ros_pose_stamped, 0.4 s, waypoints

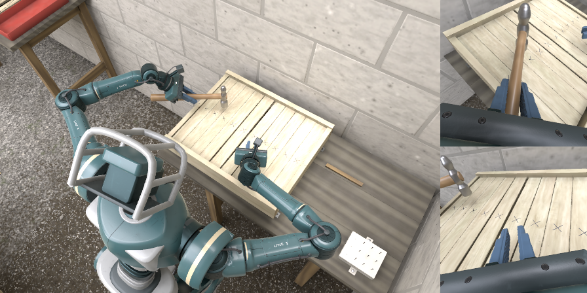R 493 -64 174, 74 42 -52, 49 -87 -1, 16. L 525 241 203, 41 -57 -71, -82 -58 -2, 21. Base. Camera -81 -406 1287, 38 34 -86, 60 -80 -5
right_pose: {position: {x: 0.4930, y: -0.0643, z: 0.1738}, orientation: {x: -0.845, y: -0.215, z: -0.472, w: 0.129}}
right_gripper: {position: 0.0156}
left_pose: {position: {x: 0.5254, y: 0.2414, z: 0.2026}, orientation: {x: 0.820, y: -0.429, z: 0.340, w: 0.167}}
left_gripper: {position: 0.0205}
base: {forward: 0.0000, left: 0.0000, turn_left: 0.000}

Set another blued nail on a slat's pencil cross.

right_pose: {position: {x: 0.4852, y: -0.2111, z: 0.1795}, orientation: {x: -0.877, y: -0.124, z: -0.457, w: 0.080}}
left_pose: {position: {x: 0.5253, y: 0.2415, z: 0.2038}, orientation: {x: 0.818, y: -0.428, z: 0.344, w: 0.171}}
left_gripper: {position: 0.0000}
